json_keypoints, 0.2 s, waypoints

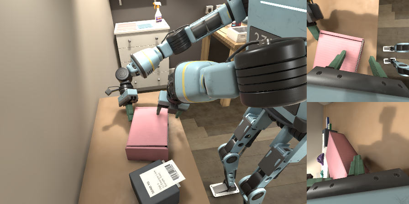R 583 -148 36, 2 79 -61, 48 -54 -69, 0. L 430 -83 81, 13 -40 -91, -93 26 -24, 70. Base. Camera 584 481 579, -14 -79 -60, -97 22 -6
{"right": {"points": [580.9, -243.2, 108.5, 578.6, -142.6, 42.4, 588.2, -153.4, 28.6]}, "left": {"points": [414.4, -35.6, 189.9, 387.5, -71.3, 69.7, 471.7, -94.8, 91.7]}, "base": [0.0, 0.0, 0.000]}

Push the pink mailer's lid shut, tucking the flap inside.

{"right": {"points": [581.0, -243.1, 108.4, 578.6, -142.4, 42.4, 588.4, -153.4, 28.4]}, "left": {"points": [414.0, -35.6, 185.1, 386.7, -71.1, 65.0, 470.7, -94.6, 86.4]}, "base": [-0.1, 0.2, 0.000]}
